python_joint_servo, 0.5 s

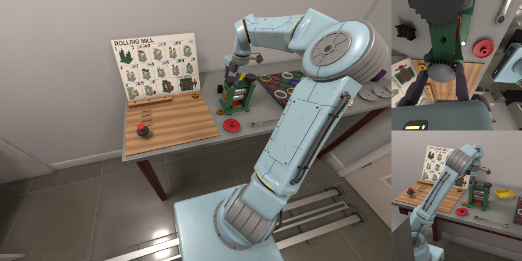R joints 55 31 57 89 -53 89 -128, 539 -152 176, 0 0 -100, -95 -31 0, 57. Torso joints 375. Base. Camera 14 166 556, 61 -16 -78, -25 -97 0
arm.servo_j([0.955, 0.546, 0.999, 1.556, -0.929, 1.550, -2.231])
arm.gripper.move(0.057)
torso.move(0.375)
base.move(0.000, 0.000, 0.000)

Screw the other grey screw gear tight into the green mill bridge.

arm.servo_j([1.049, 0.744, 1.307, 1.494, -1.264, 1.752, -2.793])
arm.gripper.move(0.017)
